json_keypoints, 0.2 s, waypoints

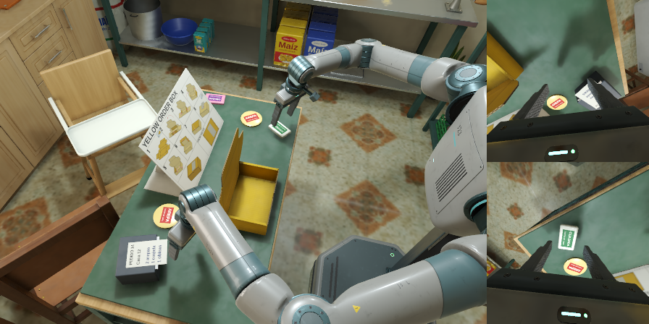R 582 -344 94, 15 -10 -98, 57 82 0, 80. L 759 259 127, 24 -3 -97, 34 94 5, 99. Base. Camera 524 606 1004, 13 -60 -79, -97 -24 2
{"right": {"points": [564.2, -332.2, 212.2, 553.2, -385.3, 94.1, 610.3, -303.3, 94.1]}, "left": {"points": [730.4, 262.6, 243.4, 779.1, 314.6, 129.9, 738.2, 203.0, 123.6]}, "base": [0.0, 0.0, 0.000]}

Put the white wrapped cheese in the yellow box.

{"right": {"points": [564.6, -332.2, 212.0, 553.0, -385.2, 93.9, 610.9, -303.7, 93.9]}, "left": {"points": [782.3, 223.4, 239.4, 838.7, 271.9, 125.3, 785.1, 154.6, 121.8]}}
